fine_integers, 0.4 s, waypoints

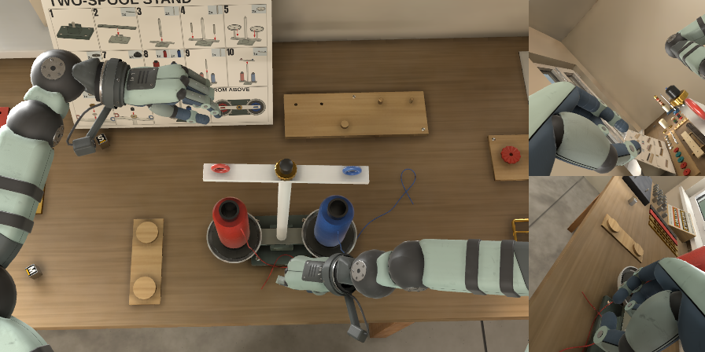R 371 -24 882, 0 0 -100, 25 97 0, 5, tips 14 26 90, 15 53 92, 5 36 62, -8 34 55. L 555 112 1188, -13 -71 -69, -1 70 -72, 6, tips 13 -26 104, 13 -52 105, 5 -37 63, -8 -34 56. Base. Camera 191 34 1935, 35 0 -94, -1 -100 -1
37138,-2354,88171,3949,31148,17,536,1423,2640,9025,1482,5258,9187,528,3612,6220,-829,3427,5483,55548,11211,118798,-641,-27780,11752,582,1263,-2587,10408,1309,-5176,10517,535,-3682,6260,-842,-3386,5581,0,0,0

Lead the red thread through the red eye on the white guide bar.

40417,3571,77571,8826,30117,53,558,1426,2622,9028,1483,5249,9185,521,3620,6147,-827,3427,5443,55559,11265,118785,-641,-27782,11741,600,1265,-2567,10411,1299,-5219,10525,531,-3684,6284,-842,-3394,5582,11,0,0
